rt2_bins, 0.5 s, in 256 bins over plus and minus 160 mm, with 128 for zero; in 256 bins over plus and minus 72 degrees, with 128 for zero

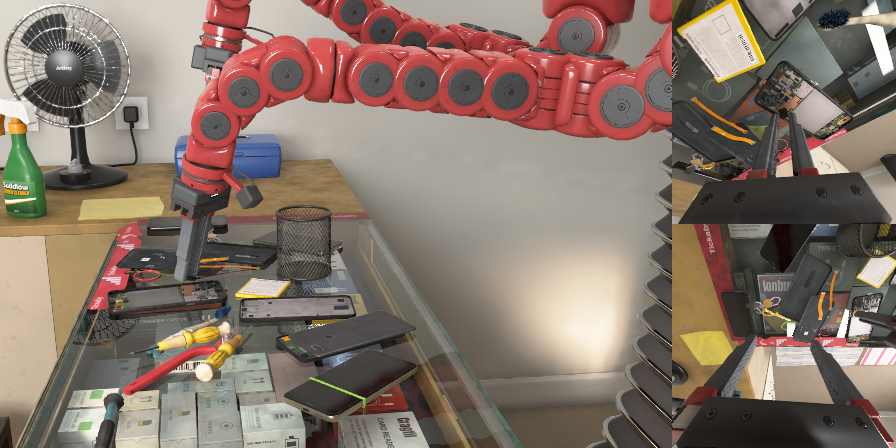R 732 -215 978, 21 -2 -98, 9 100 0, 80. L 761 -4 813, 22 -17 -96, 60 80 0, 13. Camera 692 1068 1183, -13 -95 -27, -99 13 0

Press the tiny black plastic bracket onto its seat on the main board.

0 128 128 128 128 128 128 0 128 128 116 128 128 128 228
